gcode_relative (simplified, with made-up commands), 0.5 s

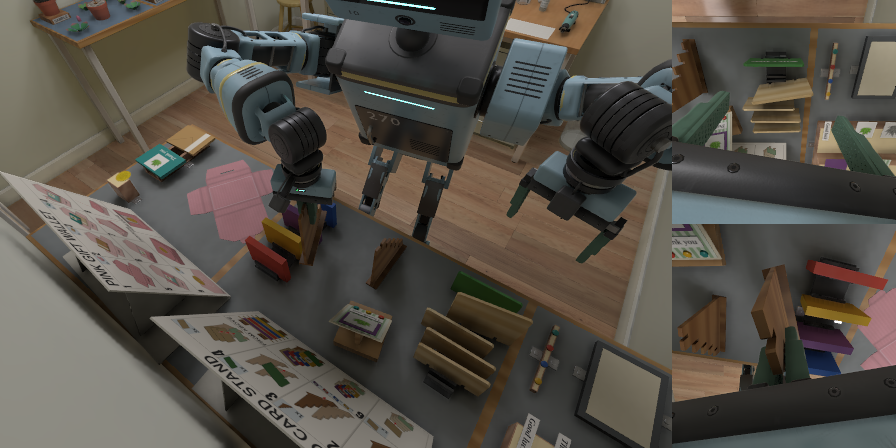R 508 -60 211, 0 -1 -100, 27 -96 0, 5. L 439 349 312, 0 -1 -100, 37 93 -1, 110. Base. Camera 890 211 785, -54 -29 -79, -44 90 -3

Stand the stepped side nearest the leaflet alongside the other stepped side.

T1 G91 G1 X-65.0 Y59.1 Z-19.7 A0.1 B0.0 C-18.9 S0.0
